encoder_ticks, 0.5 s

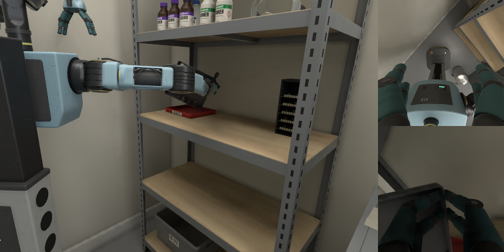R joints 77 90 -90 79 -67 -15 -77, 596 -662 1116, 96 -28 2, -23 -80 -55, 0, tips 18 -4 129, 19 8 131, -19 12 132, -19 1 127. L joints 154 -6 -109 48 -25 115 -31, 347 -44 1354, 0 0 -100, 0 -100 0, 112, tips 19 66 131, 19 -66 131, -19 -66 131, -19 66 131. Torso joints 697. Camera -685 -553 1235, 96 1 -27, 2 -100 2
2930,3073,1021,2947,1285,1880,1177,0,18,-4,129,19,8,131,-19,12,132,-19,1,127,3801,1975,812,2591,1764,3358,1692,112,19,66,131,19,-66,131,-19,-66,131,-19,66,131,697

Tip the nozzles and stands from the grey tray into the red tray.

2904,3096,1006,3036,1362,1725,1017,0,19,23,111,19,-32,97,-19,-34,93,-19,31,100,3802,1977,812,2594,1764,3357,1693,112,19,66,131,19,-66,131,-19,-66,131,-19,66,131,697
